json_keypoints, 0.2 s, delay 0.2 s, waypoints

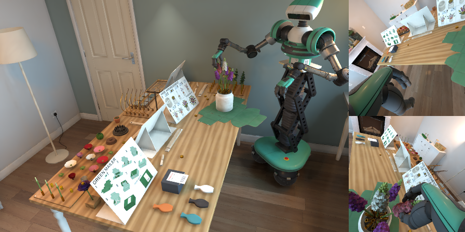R 565 -294 381, -6 22 -97, 100 8 -4, 23, tips 15 28 124, 24 66 125, 7 68 125, -10 42 56, -22 42 51. L 419 319 325, 0 0 -100, -100 0 0, 28, tips 15 -25 124, 24 -68 126, 6 -69 125, -10 -40 66, -21 -39 60. Base. Camera 1609 1595 1152, -26 -83 -50, -93 35 -9
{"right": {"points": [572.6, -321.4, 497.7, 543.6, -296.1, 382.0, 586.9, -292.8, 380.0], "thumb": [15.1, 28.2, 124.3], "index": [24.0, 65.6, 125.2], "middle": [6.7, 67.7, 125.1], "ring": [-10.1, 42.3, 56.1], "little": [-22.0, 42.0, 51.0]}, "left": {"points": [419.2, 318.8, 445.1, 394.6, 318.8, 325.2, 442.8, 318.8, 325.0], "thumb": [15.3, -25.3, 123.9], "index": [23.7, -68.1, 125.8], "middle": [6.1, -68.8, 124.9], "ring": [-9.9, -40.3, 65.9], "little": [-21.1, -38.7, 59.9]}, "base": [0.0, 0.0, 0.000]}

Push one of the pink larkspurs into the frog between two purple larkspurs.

{"right": {"points": [571.3, -318.8, 489.7, 549.7, -293.0, 373.7, 578.4, -290.8, 372.4], "thumb": [16.8, 43.0, 119.5], "index": [23.0, 58.6, 123.4], "middle": [6.4, 59.8, 122.4], "ring": [-9.7, 41.1, 57.1], "little": [-21.4, 41.6, 51.2]}, "left": {"points": [418.9, 319.2, 445.4, 394.5, 319.0, 325.5, 442.6, 318.7, 325.4], "thumb": [15.4, -25.4, 123.9], "index": [23.7, -68.0, 125.8], "middle": [7.0, -68.0, 124.9], "ring": [-10.0, -41.2, 66.0], "little": [-20.8, -38.6, 60.0]}, "base": [-0.1, -0.2, 0.000]}
